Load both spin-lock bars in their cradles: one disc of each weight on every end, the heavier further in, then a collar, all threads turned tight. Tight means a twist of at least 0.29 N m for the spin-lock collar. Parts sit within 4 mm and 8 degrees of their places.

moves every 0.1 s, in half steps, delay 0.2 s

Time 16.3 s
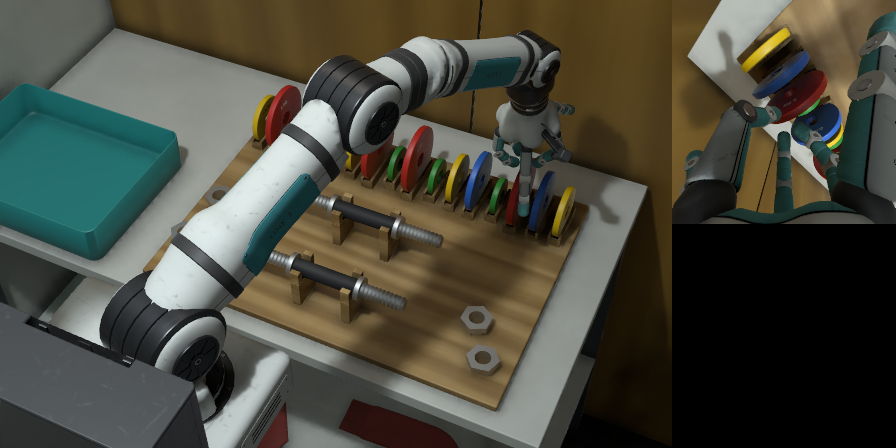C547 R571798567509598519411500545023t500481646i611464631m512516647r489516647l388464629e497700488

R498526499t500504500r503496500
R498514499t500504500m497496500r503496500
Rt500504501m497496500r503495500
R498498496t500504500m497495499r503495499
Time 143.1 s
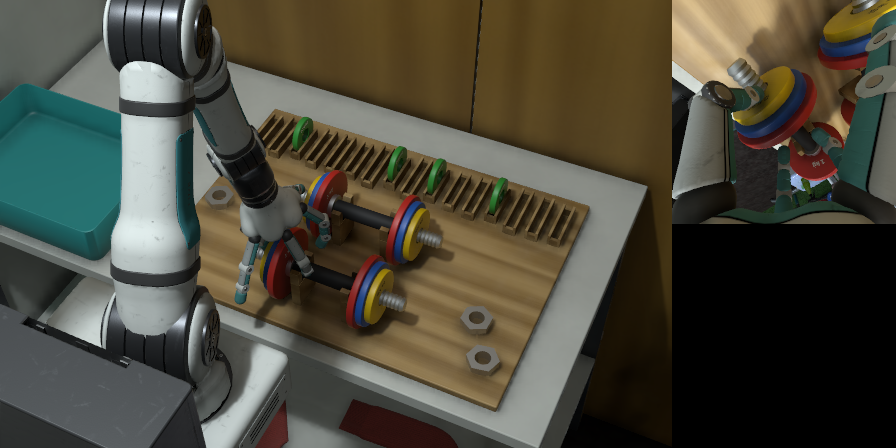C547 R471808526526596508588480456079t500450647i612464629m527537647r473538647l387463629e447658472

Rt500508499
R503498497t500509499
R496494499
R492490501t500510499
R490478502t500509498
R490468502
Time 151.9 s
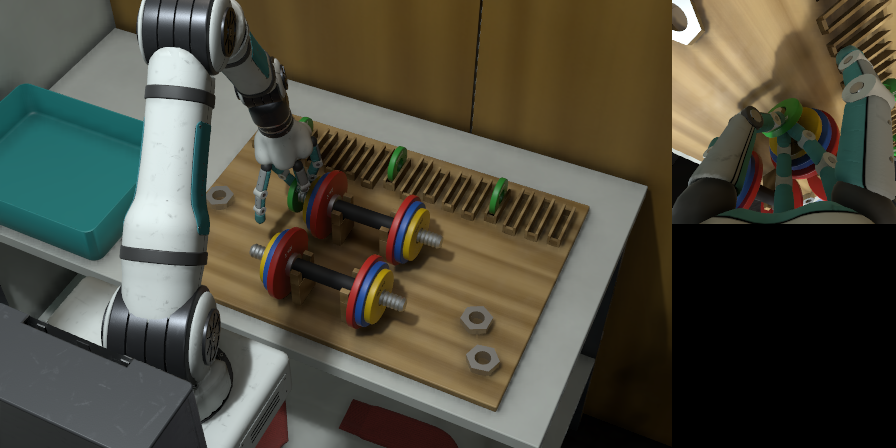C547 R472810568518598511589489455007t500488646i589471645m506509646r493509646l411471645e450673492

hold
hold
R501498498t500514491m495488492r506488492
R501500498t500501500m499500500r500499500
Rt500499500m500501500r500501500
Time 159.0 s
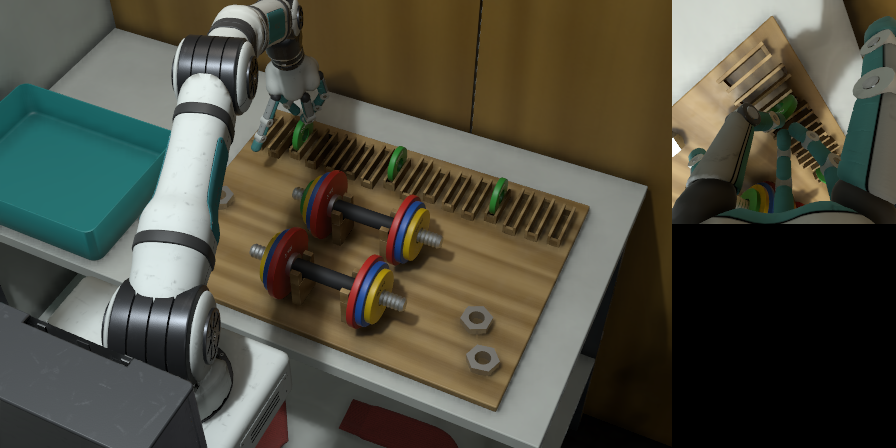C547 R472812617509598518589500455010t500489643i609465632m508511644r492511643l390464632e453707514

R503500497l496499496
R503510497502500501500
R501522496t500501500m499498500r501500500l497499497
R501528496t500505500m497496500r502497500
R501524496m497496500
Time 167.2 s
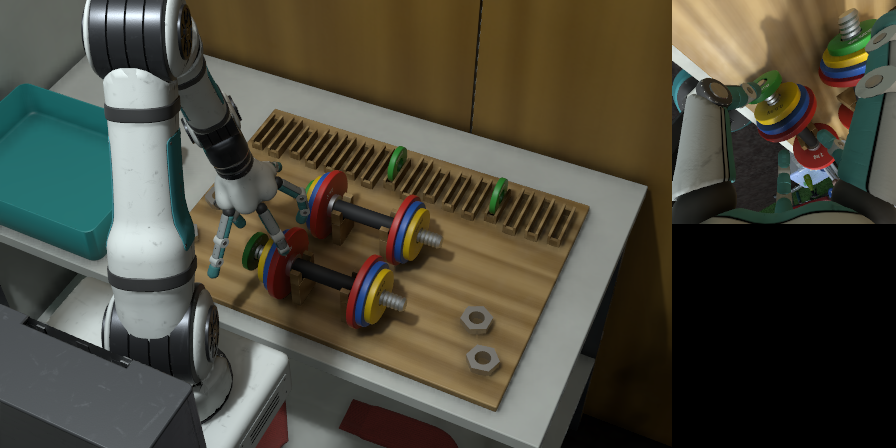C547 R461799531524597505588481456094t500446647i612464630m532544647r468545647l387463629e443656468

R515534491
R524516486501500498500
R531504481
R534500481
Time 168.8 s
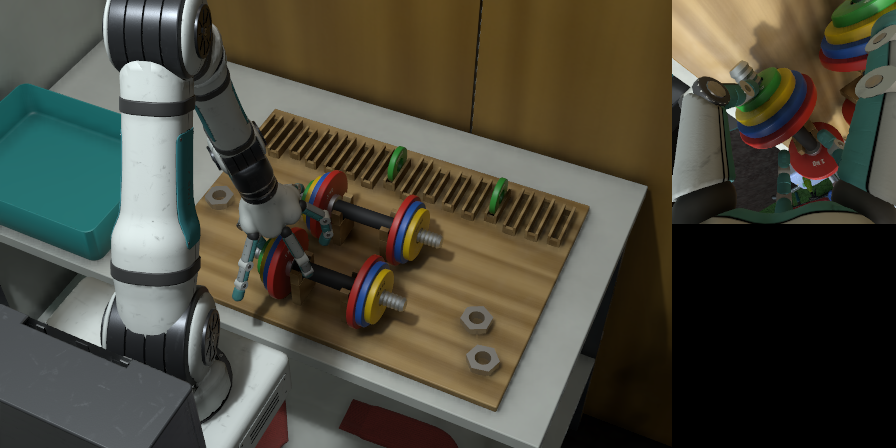C547 R470807526525597506587480456096t500442646i612464630m532544647r468545647l387463629e447659472

R492468501
R496454499
R500446500t500503500m499498500r501498500
R505456504497496500500t500503501m497496500r503496500
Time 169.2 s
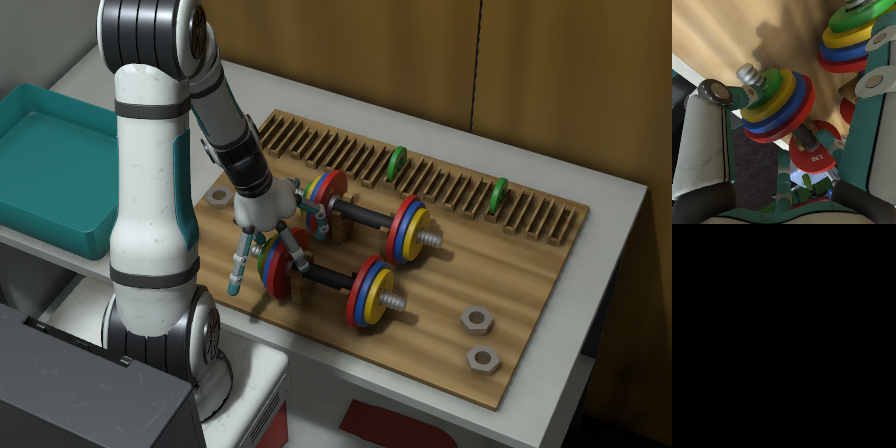C547 R469803527525597505587479456091t500450646i612464630m532544647r468545647l387463629e445657469

R510472513496488499500t500506501m495493500r505493500
R520486526490470500500t500508501m494491500r506492500
R529492537486452499500t500510500m494491500r507491500
R536498547483438499500t500510500m493490500r507490500
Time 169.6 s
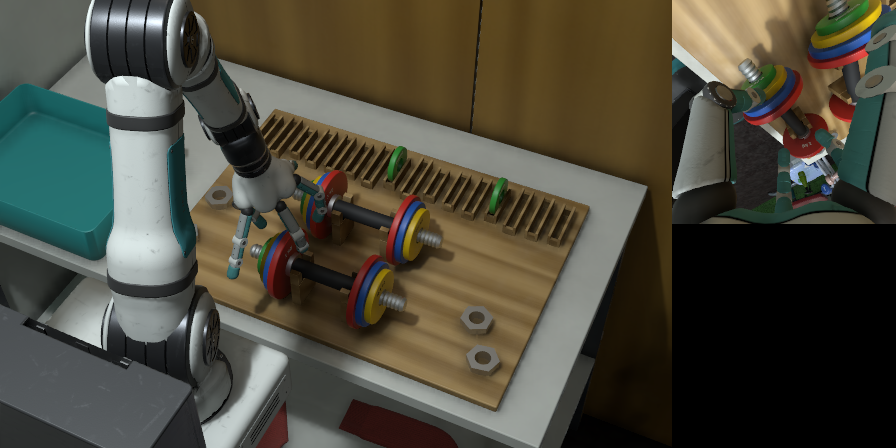C547 R469795528525597505588479458085t500453646i612464630m530542647r469542647l387463629e445654463

R541498554482430500500t500511500m493490500r507490500
R541498557482428500500t500511500m493490500r507490500
R543498555483426502500t500511500m493491500r507491500
R543498555484426500500t500506500m493491500r507491500
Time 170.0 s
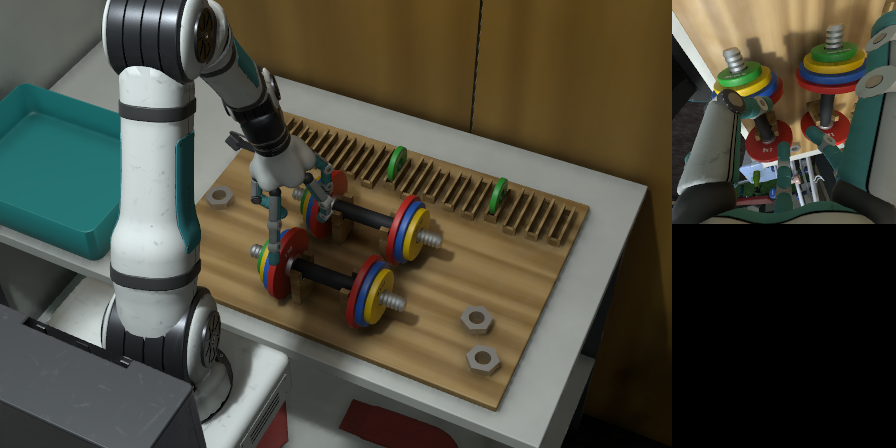C547 R477794539524597503597476505055t500467647i612464630m521529647r478530647l387463629e448657470

R543498555486426501500t500506500m497495500
R541498554487424500500t500504500m497495500r503495500
R542498553487424500500t500504498m498497498r502497498
R541498554490426500500t500511494i497501503m493491495r506491495l502501502
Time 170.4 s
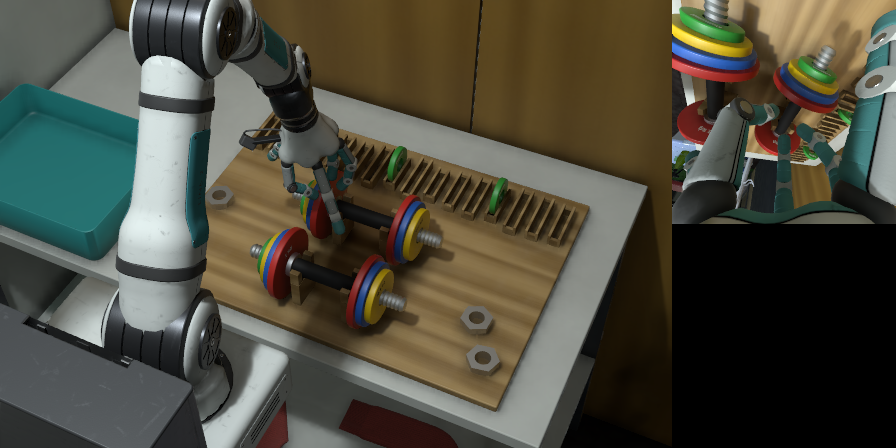C547 R486794551520598503579482558032t500477647i612464630m514519647r486520647l387463629e453663478

R541498554490426500500t500501499i501500500m499499499r501498499l501500500
R541498554491424498500t500506498i498501502m497495498r504495498l502501501
R541498554493424499500t500510495i496501503m494492495r506492495l505502504
R541498551494424498500t500514492i493502506m492489493r508490493l506502505
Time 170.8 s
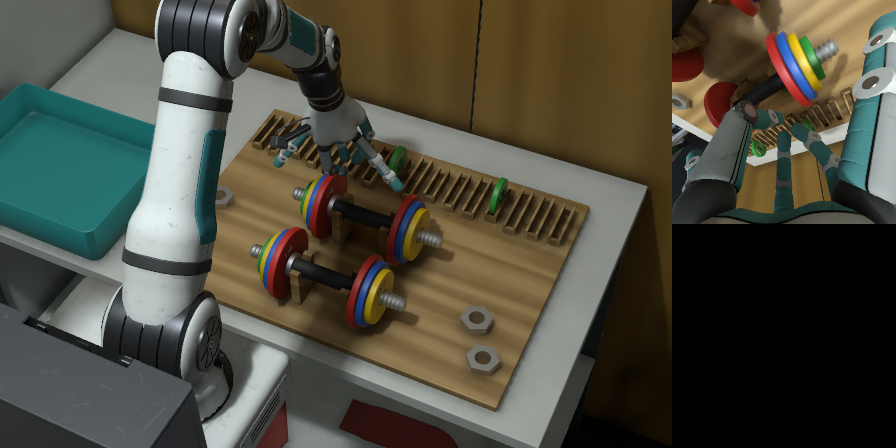C547 R495794564518598505536489593016t500486643i612464630m510513644r490513644l389464630e458669485

R541498551495424496500t500491505i504498496m503505504r496505504l498499498
R541496551495424496500i505498496
R538496552497424497500t500488506
R539498550499424494500i504499496
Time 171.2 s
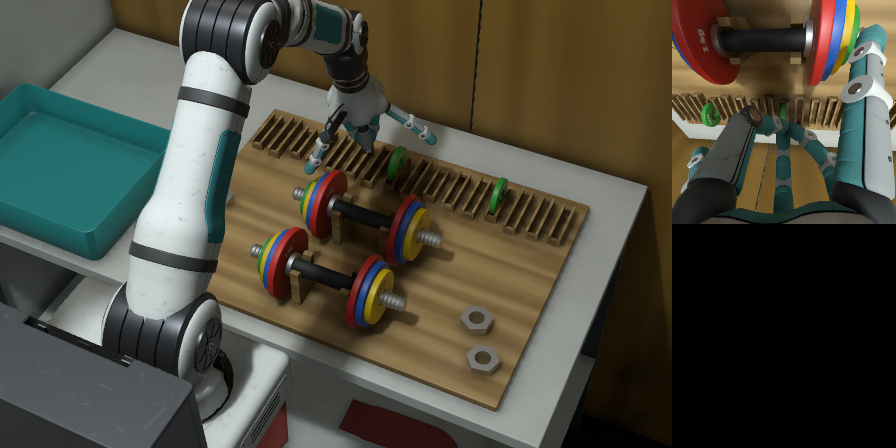C547 R504794576515598509479494598003t500493640i605466636m507508642r493508642l393465633e464676491

R539500547501426493500i504499497m501501500
R533504542501434493500
R526510534502444494500
R519524521501462496500
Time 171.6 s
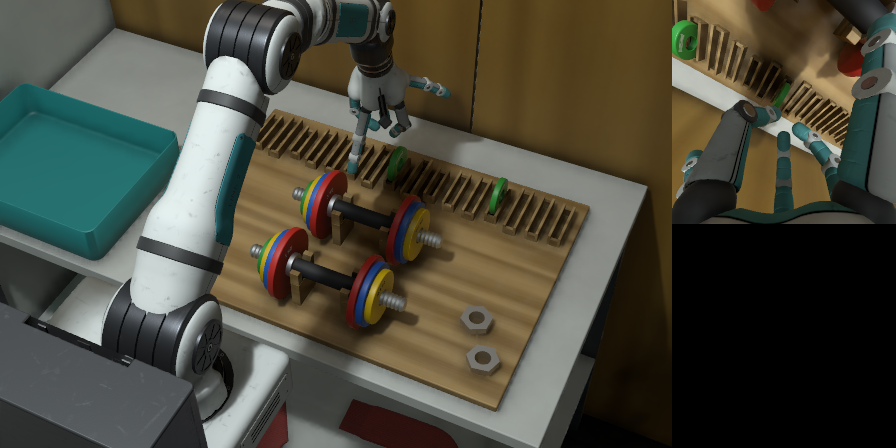C547 R512794588511598514429498571023t500481646i611464631m511515647r488515647l388464629e469684496

R511538509503478497500
R506554505
R503562503501498498500
R502552501
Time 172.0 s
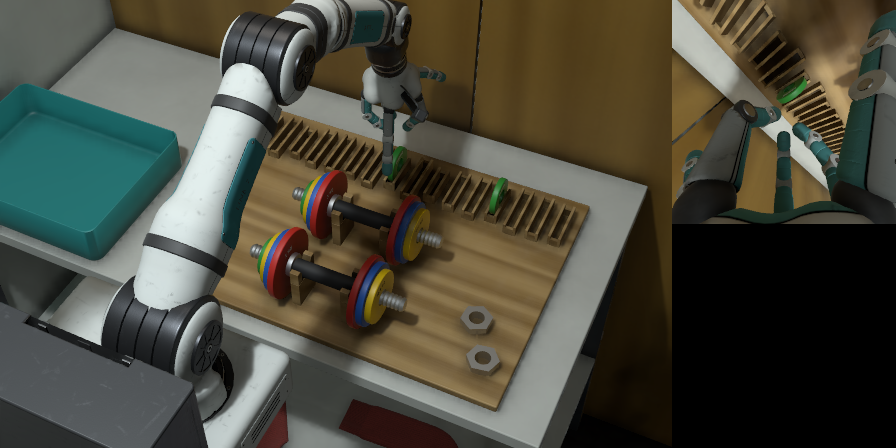C547 R516798593510598517412500547023t500481646i612464630m511515646r488516647l388464629e472691500

R501530498
R501512496
R501504496
R500500497
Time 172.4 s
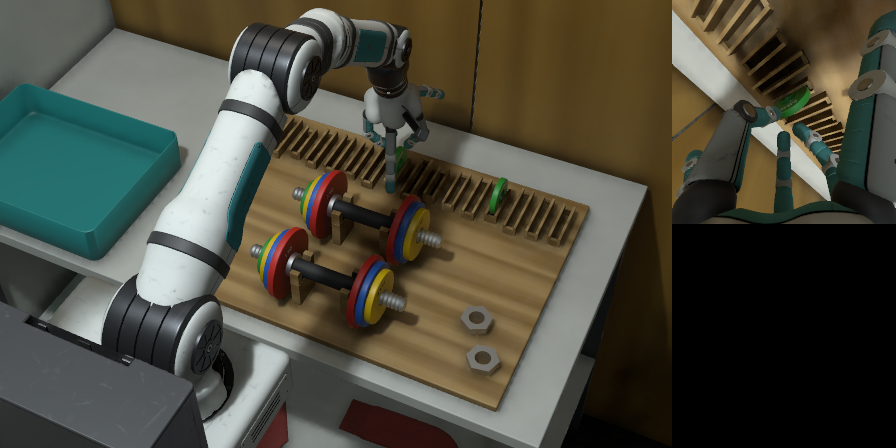C547 R517810595510598518411501545023t500481646i612464630m511516646r488516647l388464629e474697503

hold
hold
hold
R501510498
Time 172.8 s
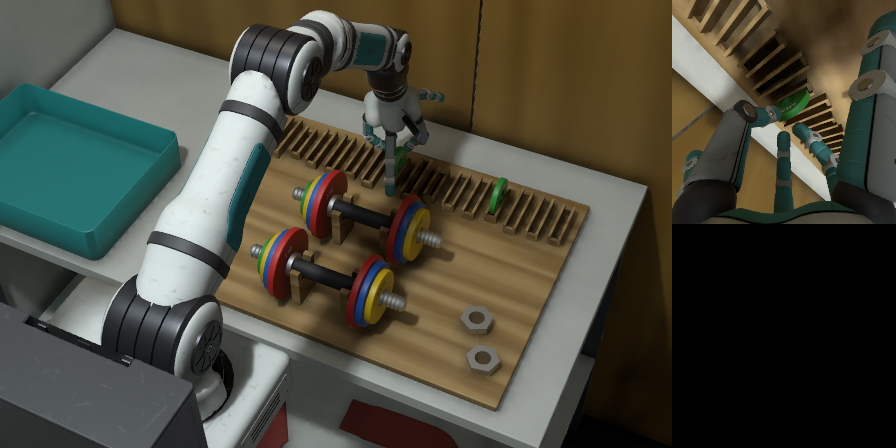C547 R517811594510598518411501545023t500481646i612464630m511516646r488516647l388464629e474697503

R501522498t500501500m499499500r502498500l499500500
R500528497500500503500t500505500m497496500r504496500
R498526499r504495499
R501514498t500505500m497496500r504495499
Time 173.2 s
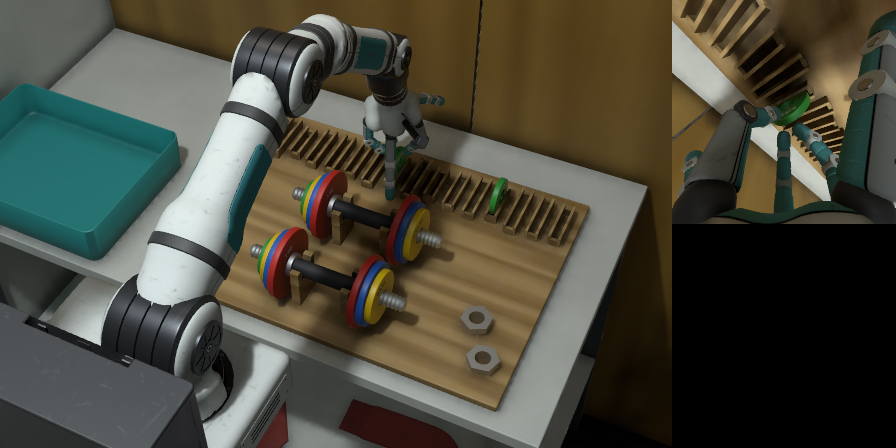C547 R517815594510598518411500545021t500481646i612464630m511515646r489515647l387463629e474699504

R501502498t500505500m497496500r503495500
Rt500503500m497496500r500499500
Rt500501499m499499499r501498499
Rt500512492i499500500m494491493r507490492l502500501
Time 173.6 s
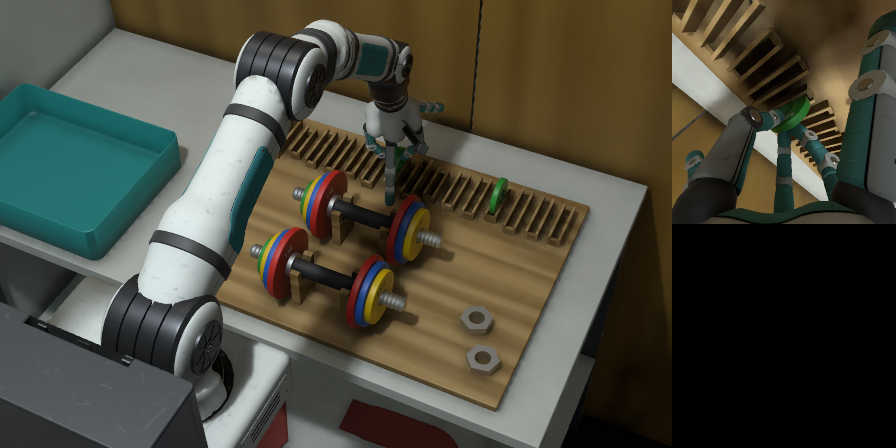C547 R517818594509598518411500545012t500486647i612464630m508511647r493511647l387463629e475701505

Rt500522484i497501503m489484486r512483486l504501504
R500496497t500528479i494502505m485479482r515478481l506502505
R500484497i494502505m486480483r514479482l506502505
R500468497t500526481i494502504r514479483l506502505
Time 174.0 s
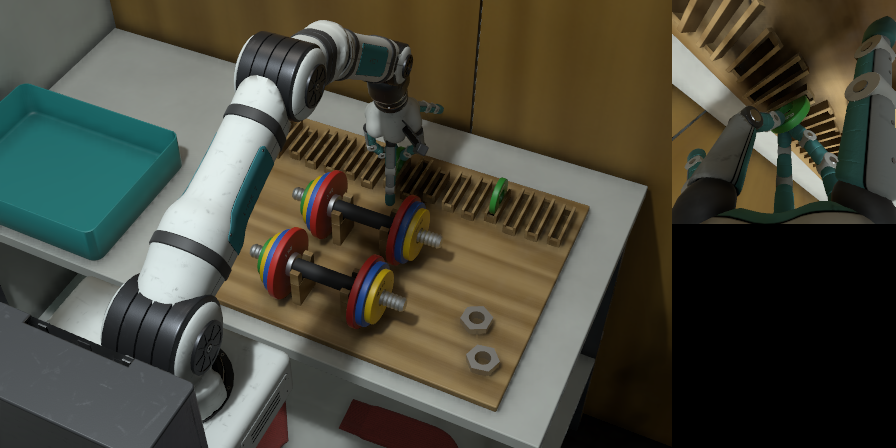C547 R517818594509598518411500545007t500488646i608465634m507510646r494510646l390464632e475702505

R501444498i494502504l506502505
R502424494i495502503l506502504
R505410481i493502504r513479483l506502504
R512406466
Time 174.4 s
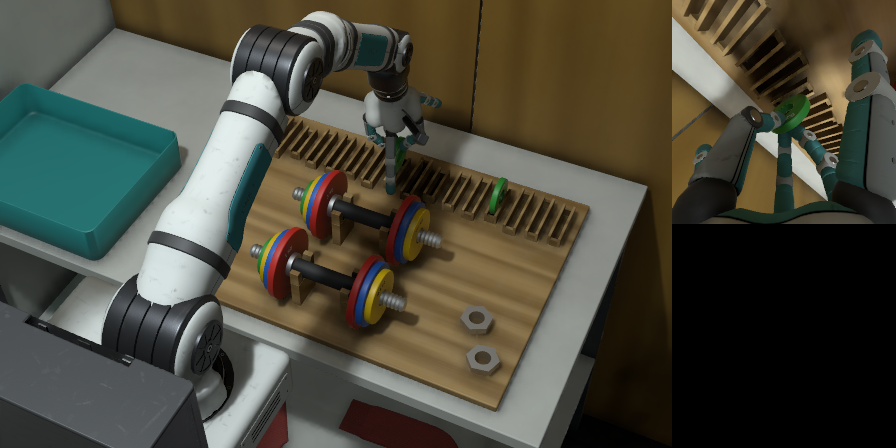C547 R517810595509598519411500545007t500489645i600467639m506510646r494509646l397466638e474698503

R521414445i493502504l506502503
R529430426500500500500
R534452411i495502502m487480484l505502503
R535472403500500500500l505502503
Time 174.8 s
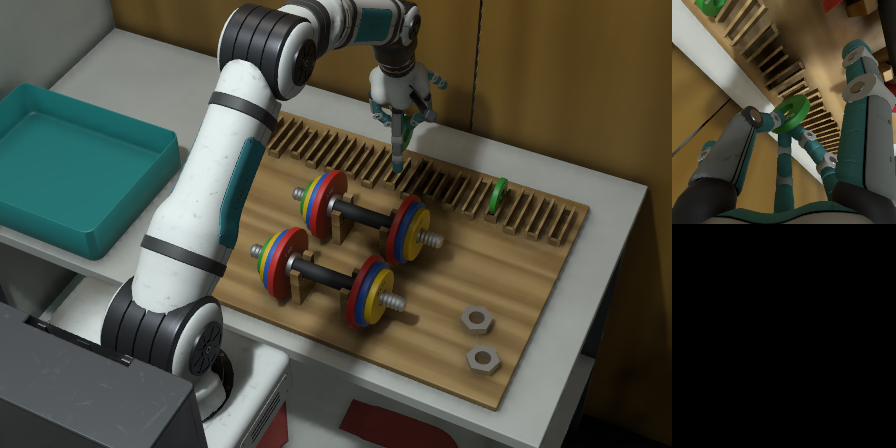C547 R519793588509598519411500545007t500489645i594469643m506510646r494509646l403468641e473684495

R537486401
R537494401
R535500400500500500500
R535508400501500498500
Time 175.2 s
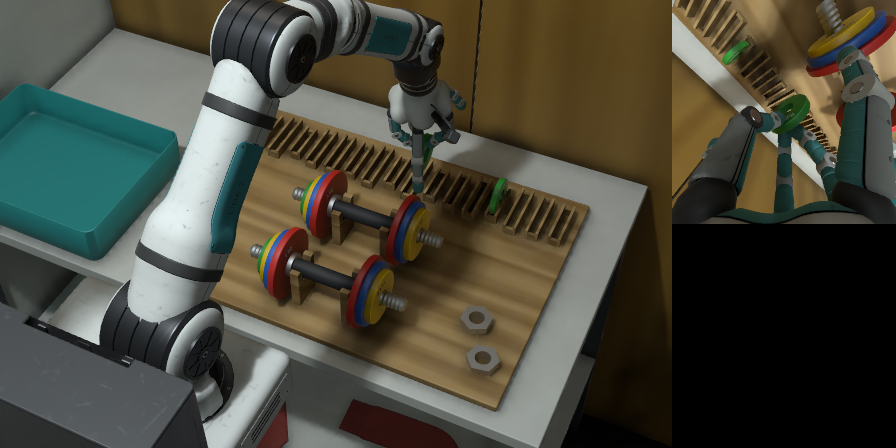C547 R527786565509598520411499545007t500489645i589471645m506510646r494509646l410471645e473672482

R534522404
R528540412
R518562430
R509576451
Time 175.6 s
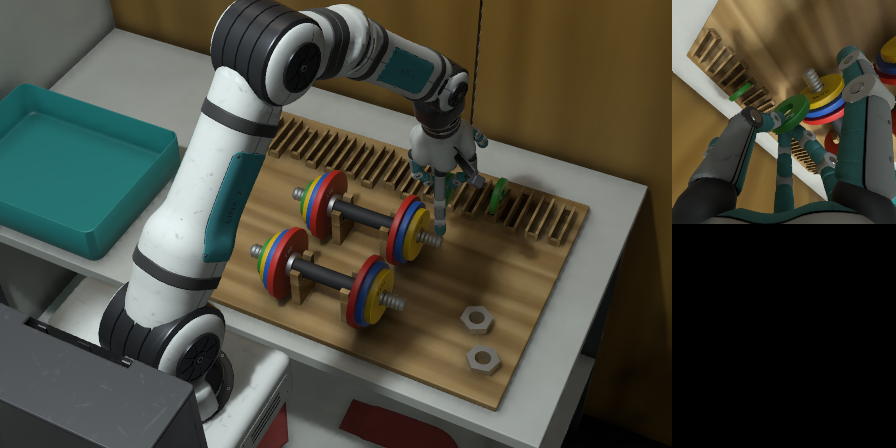C547 R535790544510597521411500545007t500489645i589471645m506510646r494509646l410471645e475666472

R501570473
R497552487
R495528496
R497512497
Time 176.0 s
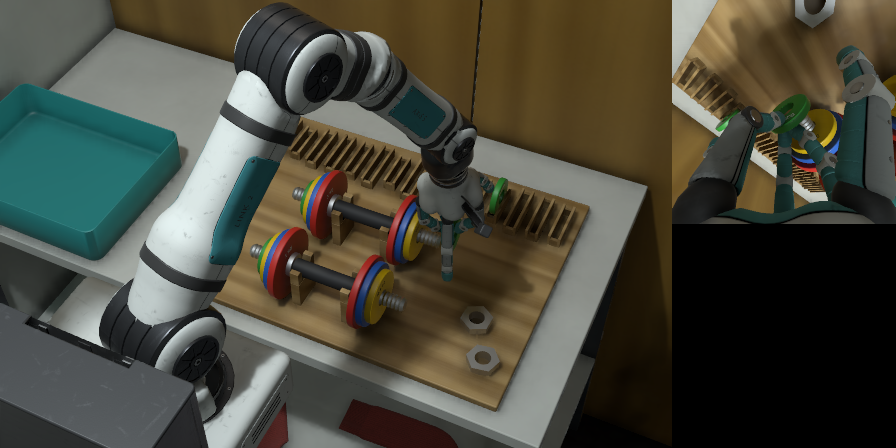C547 R536806535510597520411500545007t500489645i589471645m506510646r494509646l410471645e481670472

R498504499r512478483
hold
hold
hold
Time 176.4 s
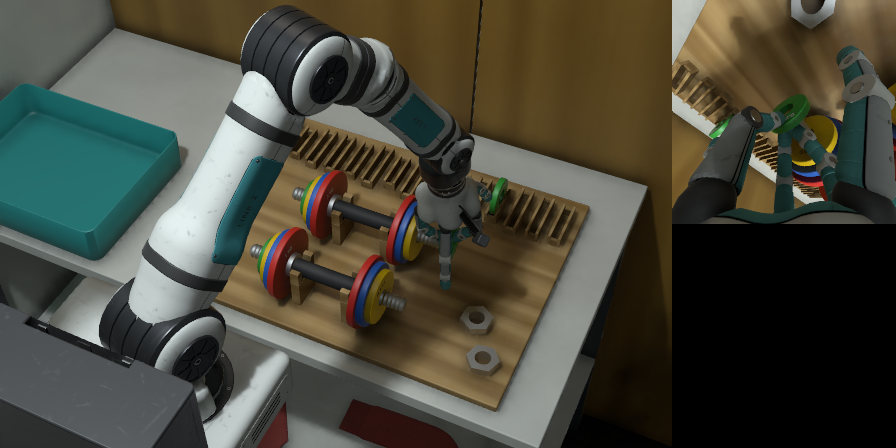C547 R536809535510597520411500545007t500488645i589471645m506510646r494509646l410471645e483672474

hold
hold
hold
R498498499
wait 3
R493496502
R486496504
R485496506m488480484
R485496506
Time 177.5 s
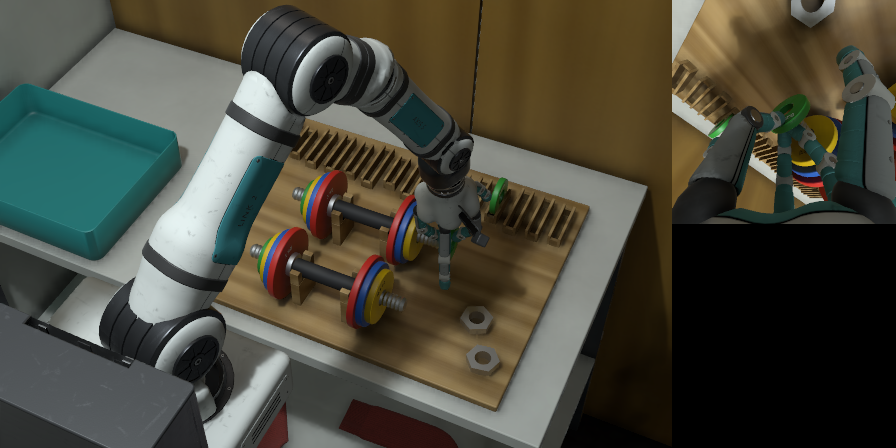C547 R535810536510597520411500545007t500488646i589471645m506510646r494509646l410471645e482672474

R486496504502500501500
R490496502503500505500
R493496499505500509500
R496498499507500513500
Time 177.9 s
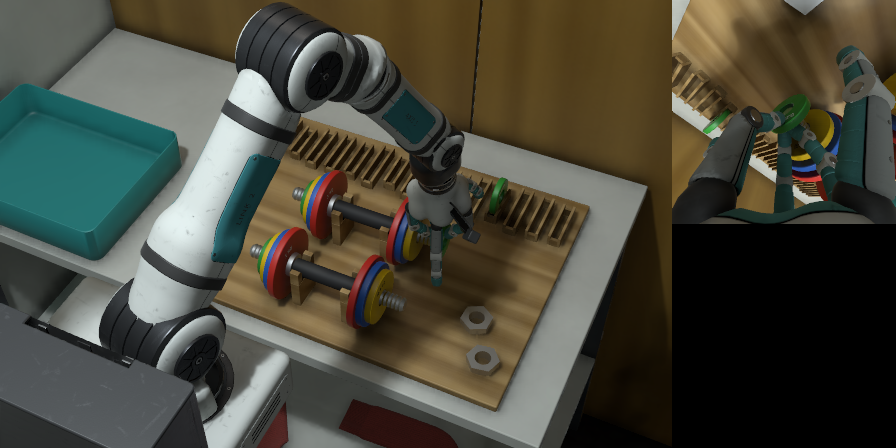C547 R532809537510597520411499545007t500488646i589471645m506509646r494509646l410471645e481671475

R497496500507500513500
R497496500505500509500
hold
hold
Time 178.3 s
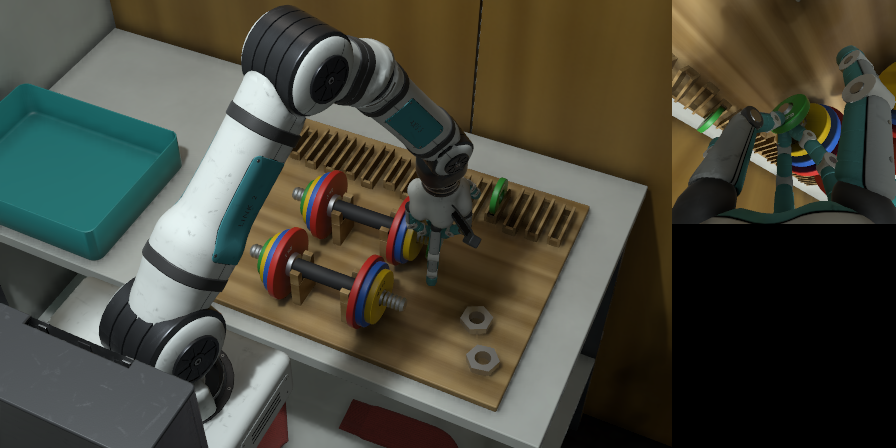C547 R531810538501597524411490545007t500488646i589471645m507509646r494509646l410471645e483672474

R498498499t500520486m491484488r509483487
R498500499t500507496m497494496r503494496
Rt500499500m500501500r500501500
Rm500501500
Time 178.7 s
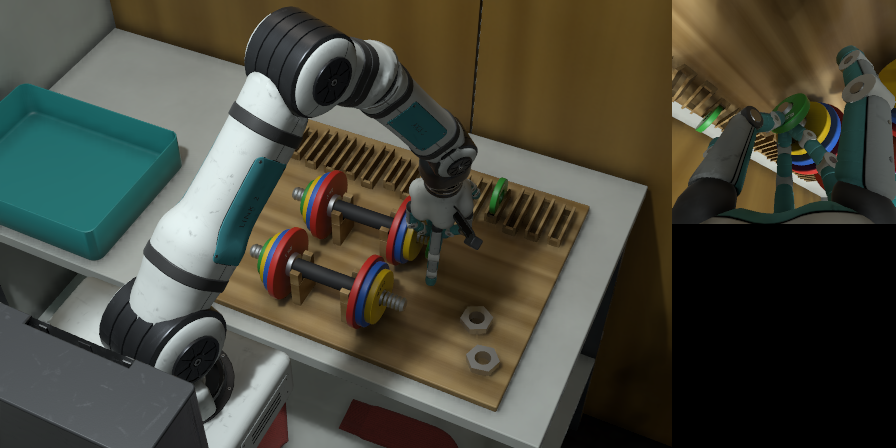C547 R531810538500597525411488545007t500488646i589471645m507509646r494509646l410471645e483672474

R497494497t500500499m500501500r500501500
R497488497m500501499r499500499
R497484497t500498499i502499499m502504499r498502499l498500499
R498482499t500494500i509497496m505508500r495506500l491497495
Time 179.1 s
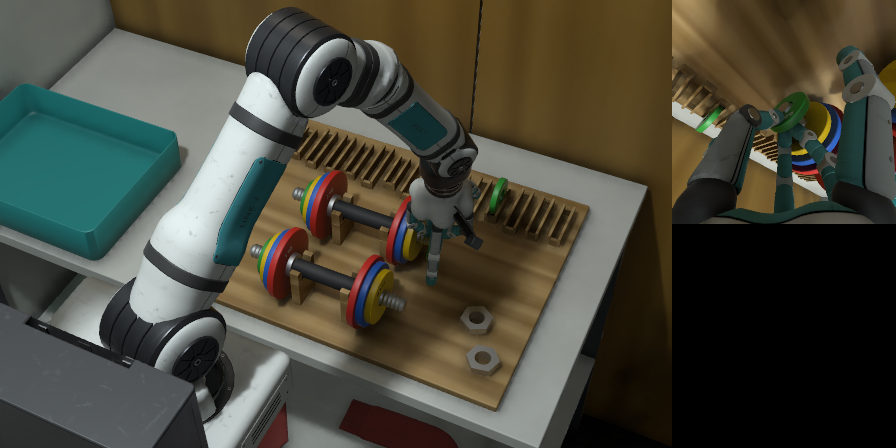C547 R531810538500597526411488545011t500485646i589471645m508510646r493511646l410471645e483672474

R498482499t500489500i513496493m507511501r493509501l487496492
R501482498t500488500i513496492m507510501r492510501l484495489
R500484497t500489500i512496491m507509501r492510500l488496491
R500484497t500490501i511496491m507509501r493510501l490496492
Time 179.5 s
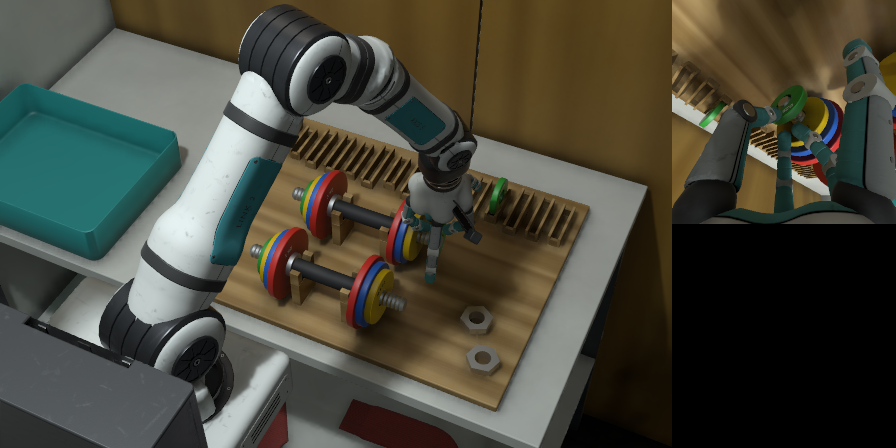C547 R531807538500597526411488545021t500481646i595469642m511515645r490514646l405469643e482671473

R500482497t500489501m507510501r493510501
R500482500t500489500m507510500r493510500l496499497
R500482500t500489500i502499498m507510500r493510500
R498484499t500489500m507510500r493509500
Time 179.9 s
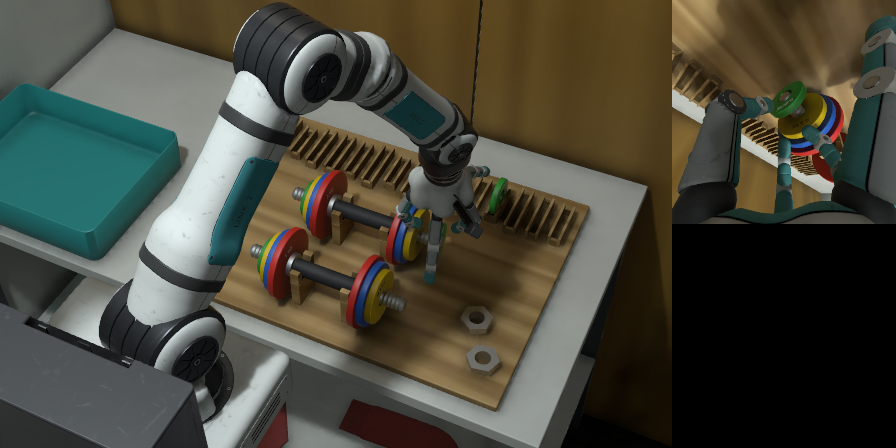C547 R531803538500597525411488545053t500465647i610464631m520527647r480528647l389464631e481669471

R497484497499500502500t500489500i501500499m507509500r493509500
R494486501497500503500t500491500m506508500r494508500
R493488505495500506500l499499498
R491492505492498509500
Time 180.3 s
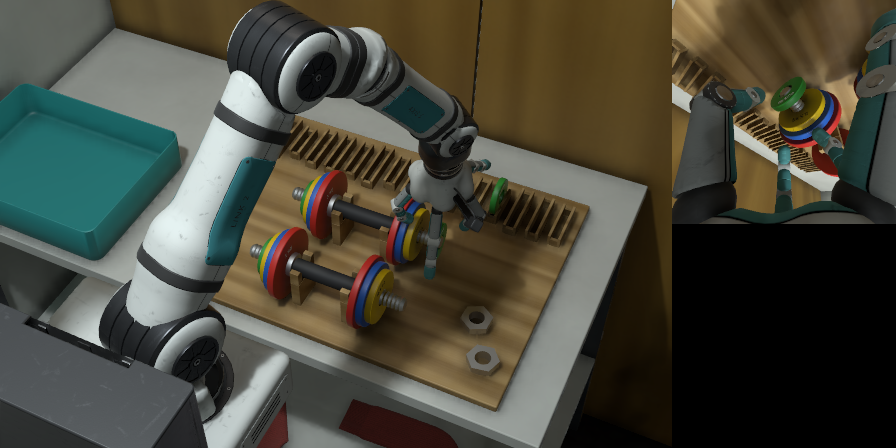C547 R530800538499597525411488545081t500450647i612463629m528539647r472539647l388464630e479668470

R489496507490496510500l498499498
R488498506488498511500l498499498
R488500506488498511500
R488500506488498511500l497499497
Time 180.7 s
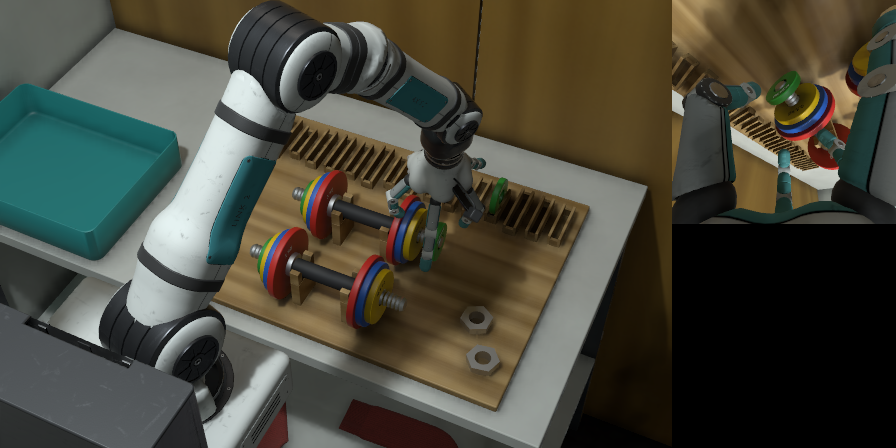C547 R529798539495598521412486545093t500445647i613463629m532544647r468544647l390464632e480669472

R487502507488498511500
R487502507490498510500
R488504506491498508500
R492510504494498508500
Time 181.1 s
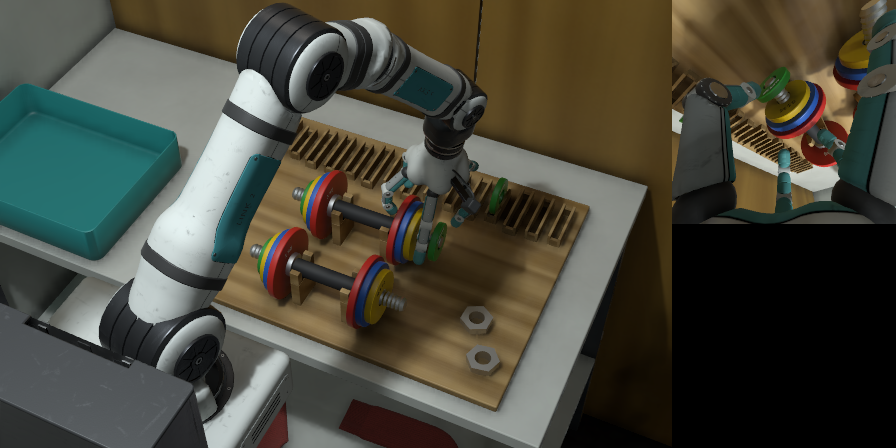C547 R526798541485598511412482545093t500445647i613463629m532544647r468544647l389464631e481672476

R494530501495498506500
R496544502
R488536506
R477518509
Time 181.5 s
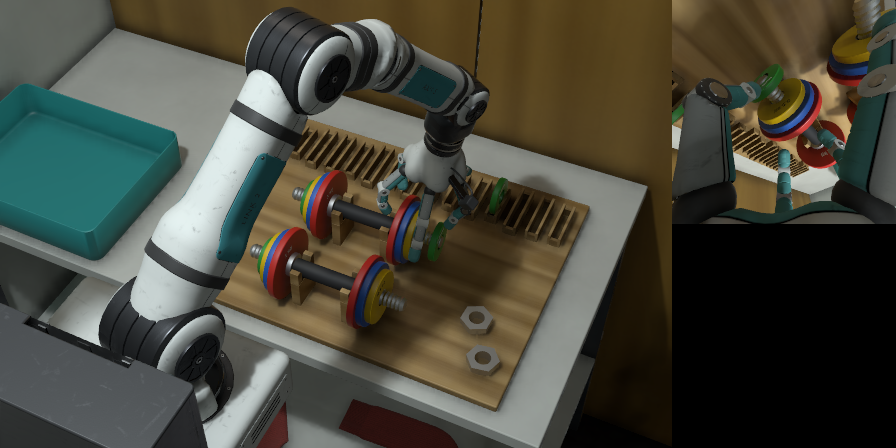C547 R524802542479598505413479545093t500445647i613463629m532544647r468544647l388463630e484677480

R467504512
R466498513
R473498511
R484498507t500501500
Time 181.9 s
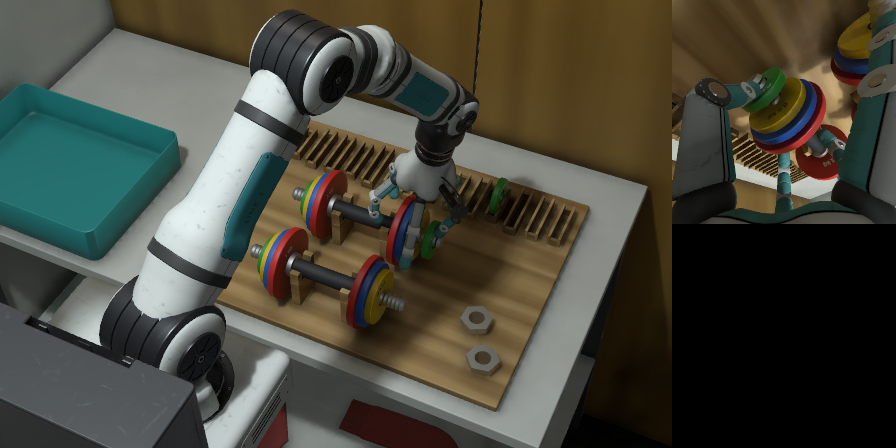C547 R519807544479598504413479545094t500444647i613463629m532544647r468544647l388463630e483679482

R493498502
R494500501t500504500
Rt500505500
Rt500506499
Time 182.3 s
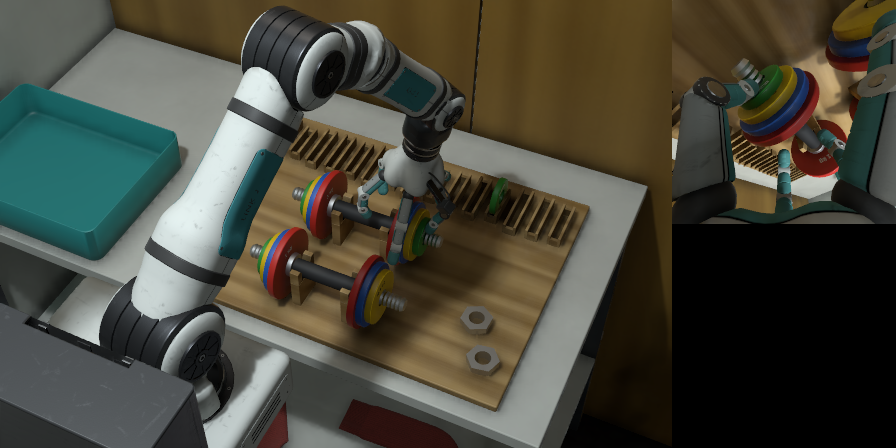C547 R516807546480598504413480545096t500442647i613463629m532544647r468544647l388463630e481678483

Rt500507499
Rt500508499
R498498499
R503494497t500509500
R508490494t500509500
R511480493503500500500t500509499
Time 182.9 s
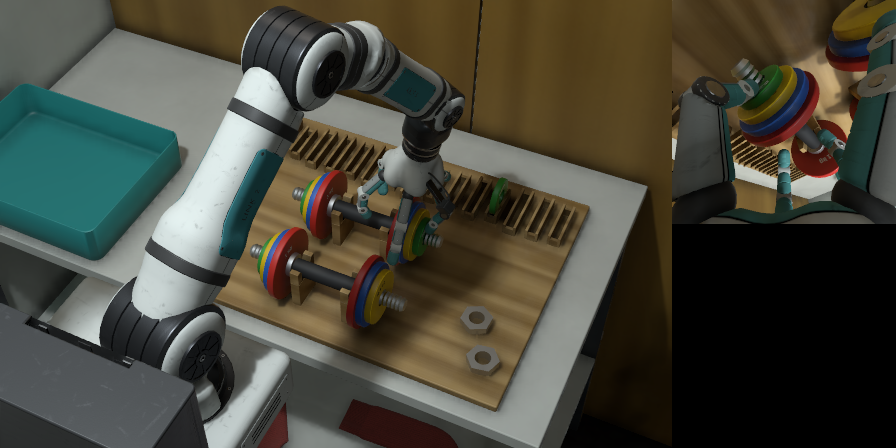C547 R516807546480598504413480545095t500442646i613463629m532544647r468544647l388463630e481678483

R508468494504502498500
R504454495505502497500
R506448499508502496500t500502500m499499500r501499500l499500499
R526466513508500494500t500498501m497496500r503496500
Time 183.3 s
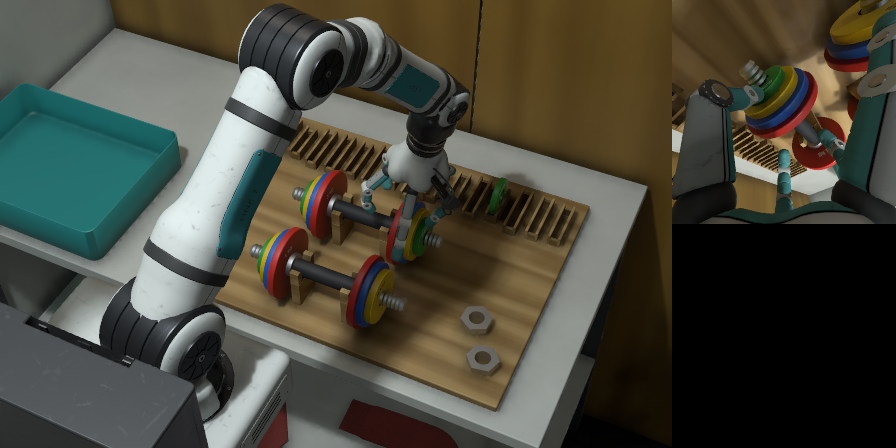C547 R517802545480598507413480545090t500451646i613463629m532544647r468544647l388463630e481676481

R551492529505500491500t500497501m495493500r505493500
R571506542503502487500m493491500r506491500
R582508548505502484500m493491500r507490500
R585508551507500482500t500499500m493491500r507490500
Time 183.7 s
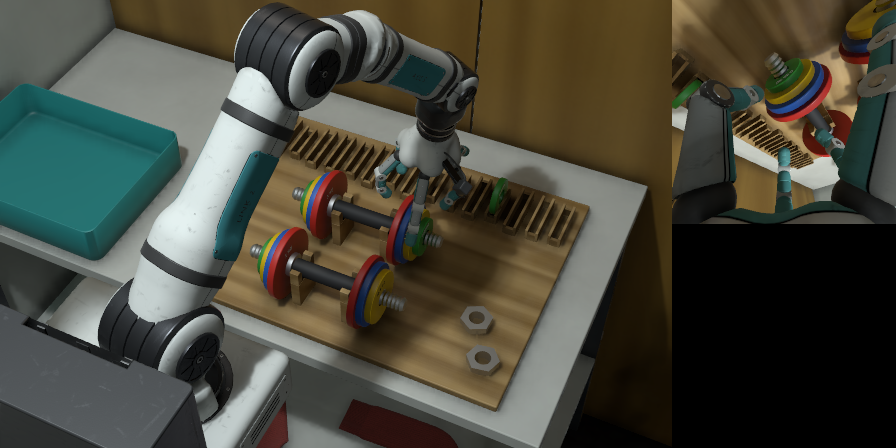C547 R525797550486598511412483544083t500449647i613464629m529539647r472539647l389464631e480674479

R586508549507502482500m493491500r507491500
R583512550508502478500m493490500r507491500
R577518547509502476500m493490500r507491500
R567524541507502482500m493490500r507490500
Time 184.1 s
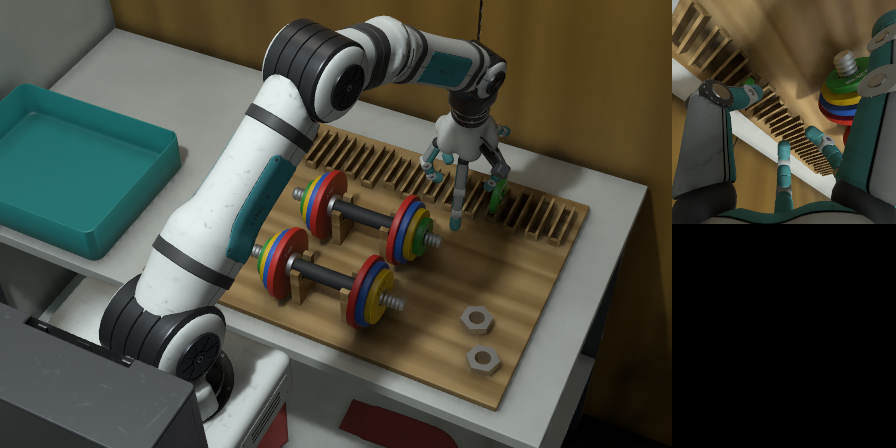C547 R544799561499599515411492545065t500448647i613464629m520529647r480528647l389464631e487684485

R558530534503502490500t500504500m499498499r502497499
R544536525t500516497i497501503m495492495r506492495l500500499
R529538516t500502500i501500500m498497500r502497500l498499498
R513526506t500501500
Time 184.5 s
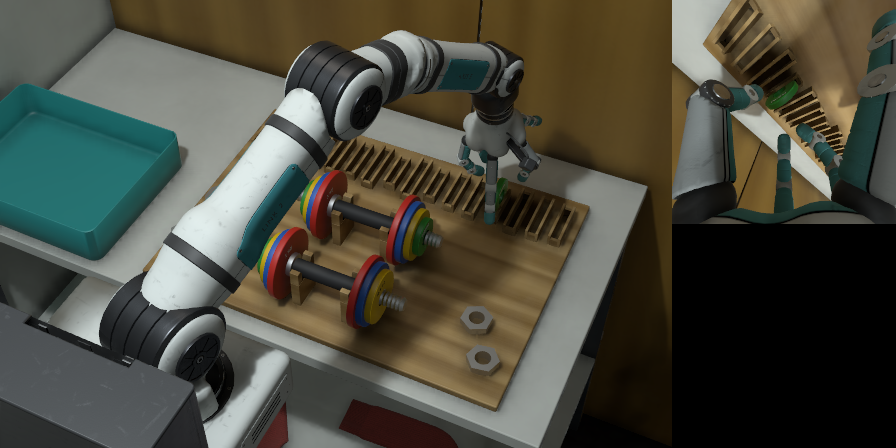C547 R557805569509598518411500546051t500449647i613464629m514520647r486519647l389464631e492696490

R503514500t500501501m499500502r500500502
Rt500507500m499499500
R498502499t500510500m499499500
Rt500511500l499500499
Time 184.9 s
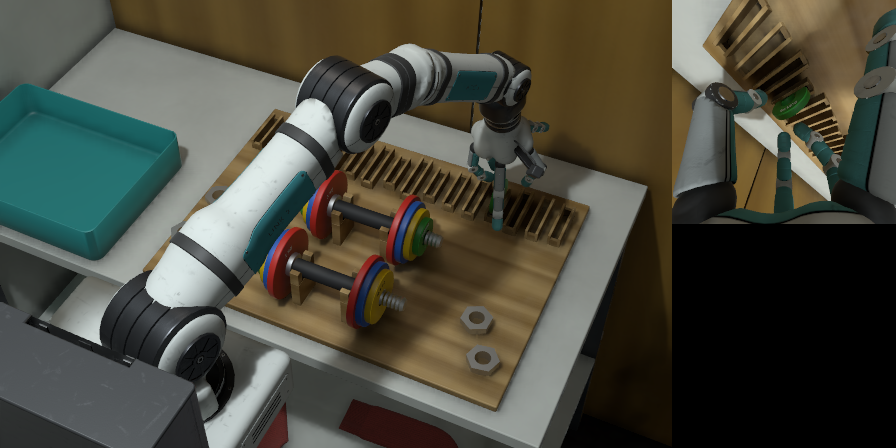C547 R561811572510598518411500546040t500457646i613463629m512517647r488517647l388463630e495703492

Rt500511500
Rt500511500
Rt500511500
Rt500505498i498500501m496495497r504495497l499500499
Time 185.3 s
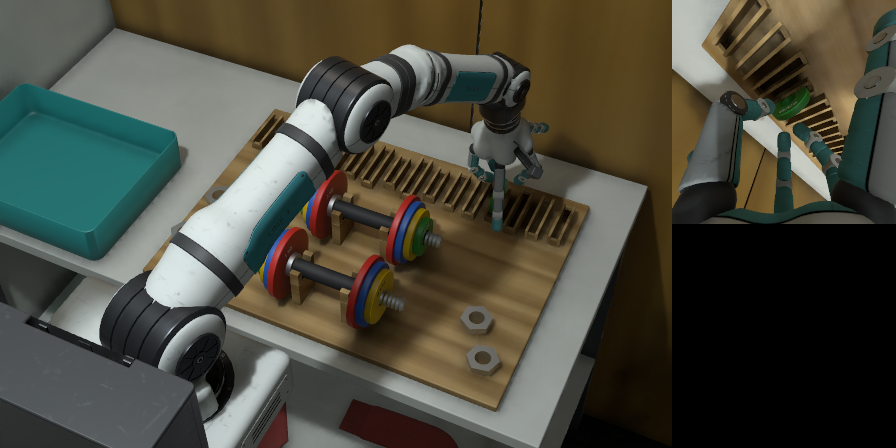C547 R561811572510598518411500546030t500471646i613463629m511516647r488516647l389464631e495704492

R500498497t500499500i499500500m500499500r500499500l498499498
R500498497502498501500t500501501m501501501
R498498496t500504499i501500500m499498499r501498499l498499498
Rt500516492i499500501m492489493r508489493l501501501
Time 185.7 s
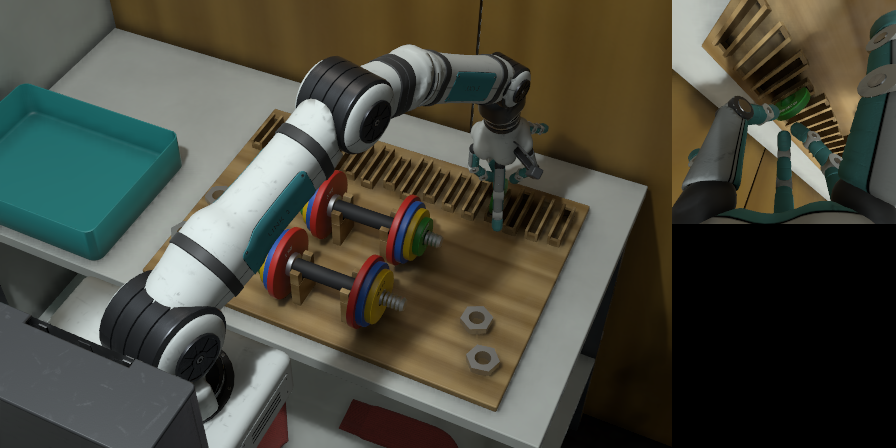C547 R561811572510598518411500546023t500476646i612464630m510514646r490514646l389464631e495704492

R500498497t500501500i500500501m501501500r499501500l499500499
Rt500499501m501501501r500501501l499500499
Rt500494505i503499497m504507504r496507504l497499497
Rt500498502i503499497
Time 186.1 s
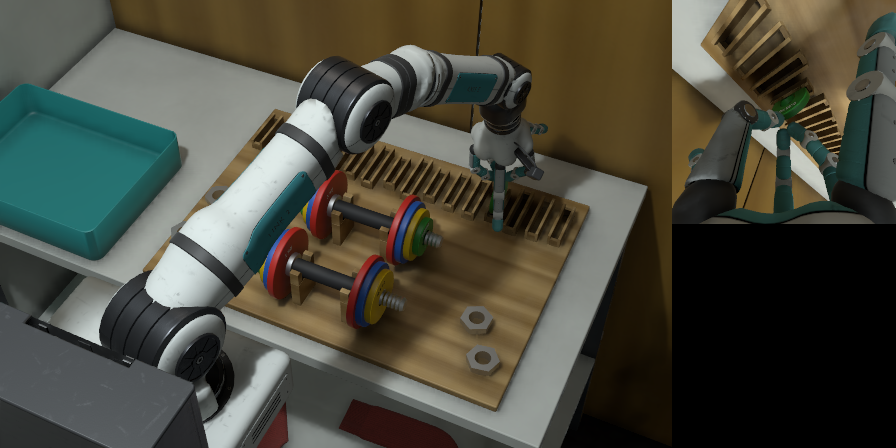C547 R561811572509598519411499545013t500484644i610464631m508511644r492511644l390464632e495703492

R500506497
R498518499m500500501r500500501l498499498
R498526499t500504500m498496500r503496500
R498528499500500497500t500505500m497495500
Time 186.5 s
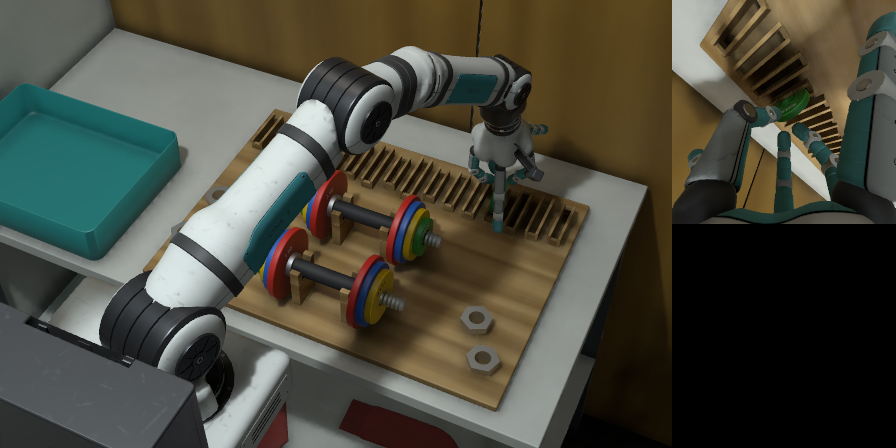C547 R561813572509598519411499545022t500481646i611464631m511515647r489515647l389464631e495704492

R500518497t500505500m496495499r504495499
Rt500505500m496495499r503495499
Rt500505500m498497500r503496500
Rt500507496i501500499m496494496r504495496
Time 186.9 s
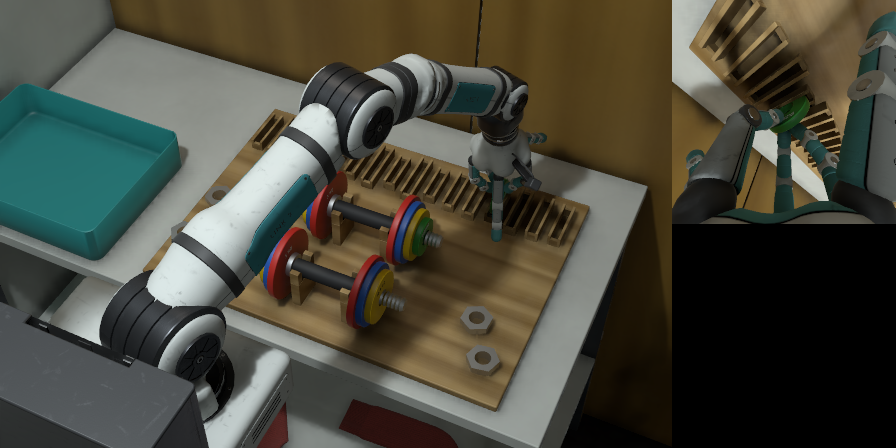C547 R561818572510598519411501545012t500486647i611464631m508511647r492511647l388463630e496707493

Rt500517488i498501501m490486489r509487489l502501502
Rt500526480i496501504m485479482r514480482l505502505
Rt500526480i494502505m485479482r514480483l508503507
R498486499t500526480i495502504l507502506
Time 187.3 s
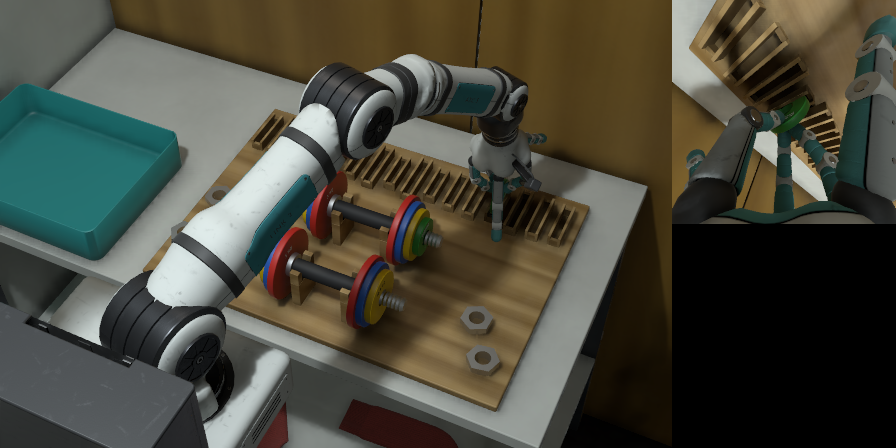C547 R561818572510598519411501545008t500488646i608465633m506509646r494509646l389464631e496707493

R498472499i495502504l507502505
R498460496i495502504
R496456492t500525481m486479482l504501503
R484462472i498500501l505502503
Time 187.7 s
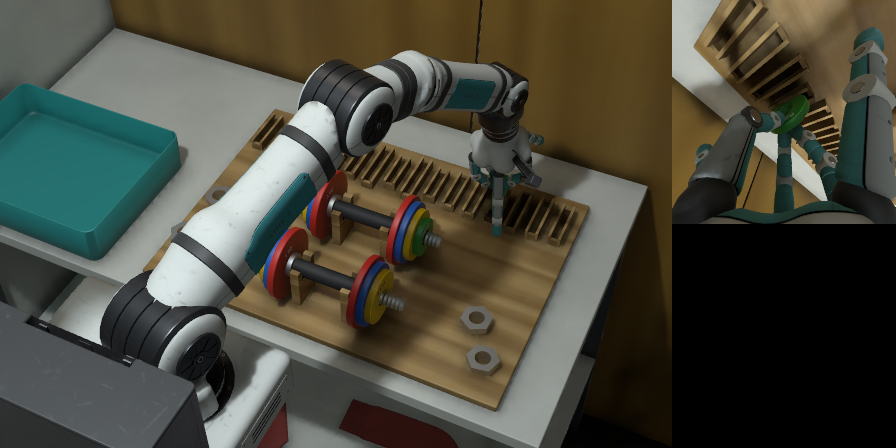C547 R561815572510598519411501545007t500489645i603467638m506510646r494509646l398467638e495705493

R469472446
R457482423499500502500l502501501
R448488411r513480483l503501502
R443494405497500503500l504501502
